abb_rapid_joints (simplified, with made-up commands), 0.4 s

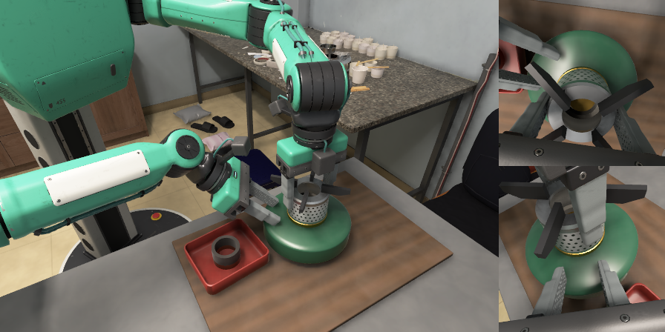R joints 73 32 -94 105 -148 50 -120, 654 -15 79, 63 40 -66, 54 -84 0, 40. L joints 83 10 -85 63 82 -89 -161, 711 21 118, 1 -1 -100, 54 84 0, 74. Torso joints 616. Base. Camera 874 -399 518, -46 66 -60, 84 54 -4
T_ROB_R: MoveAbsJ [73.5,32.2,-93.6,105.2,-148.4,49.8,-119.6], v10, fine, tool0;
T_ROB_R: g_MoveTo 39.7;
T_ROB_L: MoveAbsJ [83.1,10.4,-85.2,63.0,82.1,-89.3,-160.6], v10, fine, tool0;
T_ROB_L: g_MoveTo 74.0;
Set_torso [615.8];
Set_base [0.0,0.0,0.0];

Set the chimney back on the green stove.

T_ROB_R: MoveAbsJ [73.1,31.5,-94.5,103.7,-147.0,49.8,-120.3], v30, fine, tool0;
T_ROB_L: MoveAbsJ [83.1,10.2,-85.2,62.4,82.1,-89.4,-160.9], v10, fine, tool0;
T_ROB_L: g_MoveTo 97.0;
Set_torso [614.8];
Set_base [0.1,0.1,0.0];
